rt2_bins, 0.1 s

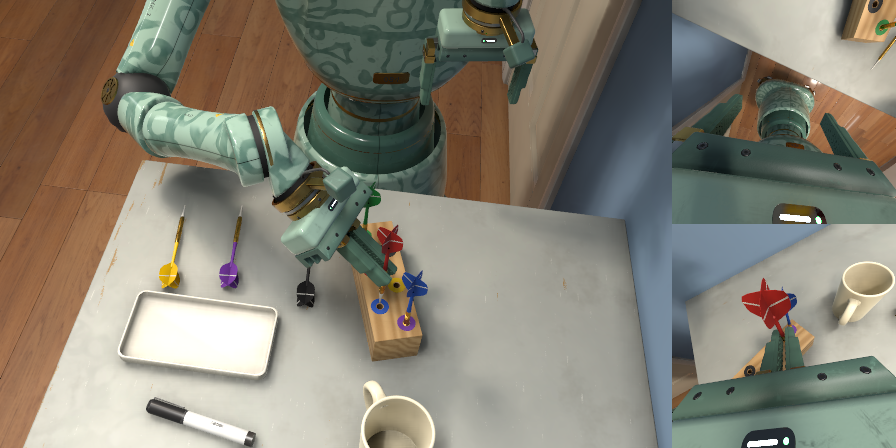R 589 -59 129, 39 68 -62, 87 -50 1, 6. L 340 77 182, 0 0 -100, 0 -100 0, 110. Camera 1040 -156 818, -60 5 -80, 5 100 3

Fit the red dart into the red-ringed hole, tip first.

0 122 127 131 129 128 138 254 128 128 128 128 128 128 0
